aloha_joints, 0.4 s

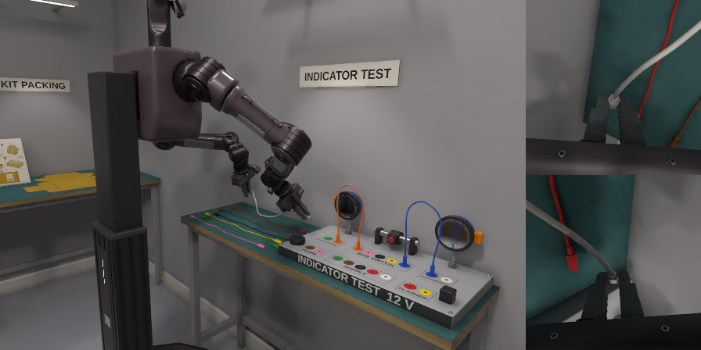R joints 40 42 -79 93 -24 -72 5, 529 -222 872, 56 -36 -75, 82 9 56, 12. L joints 35 27 -53 85 -61 -66 26, 534 134 887, 37 14 -92, -91 -13 -39, 12. Torso joints 864. Base. Camera -528 -1109 1316, 67 72 -21, 73 -68 1
[0.608, 0.465, -0.922, 1.478, -1.066, -1.145, 0.460, 0.11, 0.705, 0.725, -1.380, 1.620, -0.410, -1.256, 0.092, 0.11, 0.864, 0.000, 0.000, 0.000]

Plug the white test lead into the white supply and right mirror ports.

[0.493, 0.473, -0.848, 1.718, -0.913, -1.180, 0.739, 0.00, 0.623, 1.014, -1.204, 1.895, -0.455, -0.938, 0.392, 0.00, 0.864, 0.000, 0.000, 0.000]
